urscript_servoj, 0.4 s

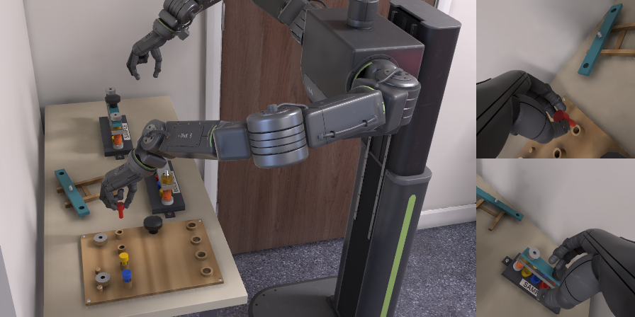R joints 126 75 -124 122 -110 60 -129, 494 -309 214, 0 0 -100, 100 1 0, 35, tips 13 16 105, 19 63 105, 5 63 105, -8 34 55, -18 33 50. L joints 95 29 -115 90 57 -45 67, 609 79 85, 1 0 -100, -97 25 -1, 11, tips 13 -28 104, 20 -51 105, 5 -51 105, -8 -33 50, -18 -33 45. Torso joints 707. Base. Camera 666 1125 856, -25 -81 -53, -96 27 4
servoj([2.2022, 1.3142, -2.1690, 2.1213, -1.9276, 1.0526, -2.2445]) # right
rq_move(145) # right
set_thumb([0.013, 0.016, 0.105]) # right
set_index([0.019, 0.063, 0.105]) # right
set_middle([0.005, 0.063, 0.105]) # right
set_ring([-0.008, 0.034, 0.055]) # right
set_little([-0.018, 0.033, 0.050]) # right
servoj([1.6607, 0.4987, -2.0125, 1.5718, 1.0029, -0.7877, 1.1608]) # left
rq_move(221) # left
set_thumb([0.013, -0.028, 0.104]) # left
set_index([0.020, -0.051, 0.105]) # left
set_middle([0.005, -0.051, 0.105]) # left
set_ring([-0.008, -0.033, 0.050]) # left
set_little([-0.018, -0.033, 0.045]) # left
set_torso([0.707])
set_base([0.000, 0.000, 0.0000])

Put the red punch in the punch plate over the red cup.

servoj([2.2065, 1.3138, -2.1664, 2.1198, -1.9212, 1.0568, -2.2484]) # right
set_thumb([0.013, 0.015, 0.105]) # right
servoj([1.7332, 0.3590, -1.9493, 1.7161, 0.9987, -0.9926, 1.3655]) # left
rq_move(255) # left
set_thumb([0.014, -0.041, 0.099]) # left
set_index([0.019, -0.045, 0.103]) # left
set_middle([0.005, -0.045, 0.102]) # left
set_ring([-0.008, -0.034, 0.048]) # left
set_little([-0.018, -0.034, 0.043]) # left
set_torso([0.705])
set_base([0.000, 0.000, -0.0003])
